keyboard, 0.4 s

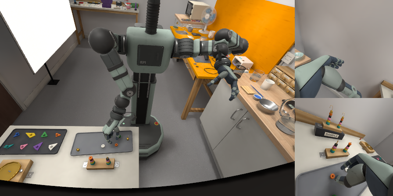R -111 631 354, 19 96 -22, -77 1 -64, 11, tips 12 23 104, 13 56 105, 5 36 62, -8 34 55. L 327 331 427, -57 52 -64, -77 -8 63, 81, tips 13 10 103, 18 -89 104, 3 -89 105, -11 -90 102. Base. Camera 682, 6 68 73, 100 -9 0

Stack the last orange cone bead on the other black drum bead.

R> d2 f7 w11 k2 q1 l1
